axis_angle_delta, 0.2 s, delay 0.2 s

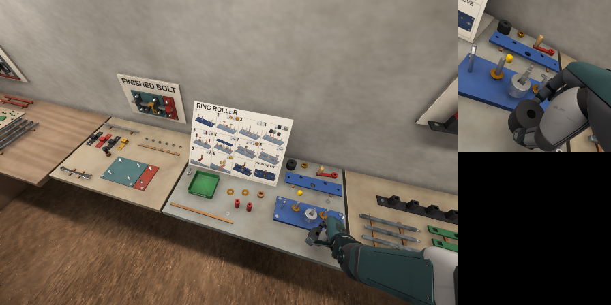R 332 336 96, -11 18 -98, 84 54 0, 23, tips 15 20 124, 15 73 125, 7 44 66. Base. Head 66 49. Camera -29 243 774, 27 60 -75, 91 -41 0

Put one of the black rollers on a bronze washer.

position: 1.7 8.9 2.7; rotation: -0.04 0.00 1.00 5.4; gripper: 0.8; thumb: 0.1 1.4 -0.3; index: 0.2 -1.4 -0.3; middle: 0.0 0.1 -0.3
base: 0.0 0.0 0.0
head: -0.2 0.0
